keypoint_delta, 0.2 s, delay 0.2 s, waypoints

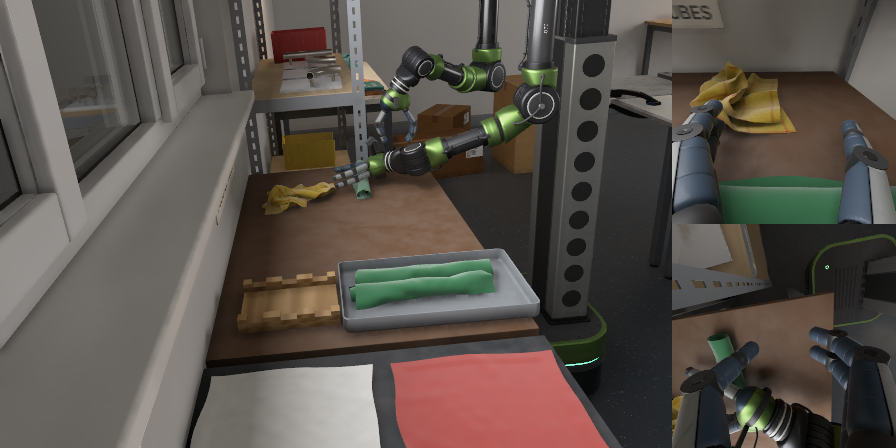R 153 480 1785, 0 100 0, 100 0 -1, 56, tips 0 -37 146, 12 36 147, -12 36 147. L -30 539 1635, -98 21 -1, 0 9 100, 126, tips 0 75 146, 12 -74 146, -12 -74 146. Base. Camera 1370, -3 39 92, 100 7 0

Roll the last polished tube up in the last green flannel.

R500500500496500500505500499t500500500i500500500m500500500 L477504500501501500501502500t500500499i500500501m500501501 B500500500
